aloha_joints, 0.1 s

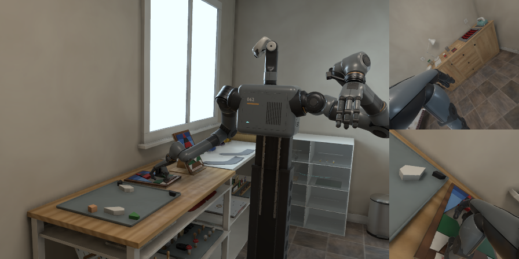R joints -50 16 16 114 -9 -63 85, 146 -573 23, 0 1 -100, -3 -100 -1, 26, tips 17 17 107, 27 76 109, 6 44 72, -13 40 64. L joints 12 73 23 129 74 -98 34, 480 371 476, 0 0 -100, -100 0 0, 96, tips 17 13 122, 29 -106 123, 6 -107 125, -18 -107 121. Torso joints 784. Base. Camera 1664 438 603, -87 -46 -15, -47 88 3
[0.202, 1.273, 0.402, 2.249, 1.293, -1.702, 0.587, 1.00, 0.017, 0.013, 0.122, 0.029, -0.106, 0.123, 0.006, -0.107, 0.125, -0.018, -0.107, 0.121, -0.864, 0.283, 0.273, 1.985, -0.156, -1.092, 1.479, 0.28, 0.017, 0.017, 0.107, 0.027, 0.076, 0.109, 0.006, 0.044, 0.072, -0.013, 0.040, 0.064, 0.784, 0.000, 0.000, 0.000]

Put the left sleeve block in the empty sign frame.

[0.201, 1.272, 0.402, 2.249, 1.293, -1.702, 0.587, 1.00, 0.017, 0.013, 0.122, 0.029, -0.106, 0.123, 0.006, -0.107, 0.125, -0.018, -0.107, 0.121, -0.869, 0.289, 0.275, 2.019, -0.152, -1.121, 1.478, 0.30, 0.017, 0.015, 0.108, 0.027, 0.077, 0.109, 0.006, 0.044, 0.074, -0.013, 0.040, 0.066, 0.784, 0.000, 0.000, 0.000]
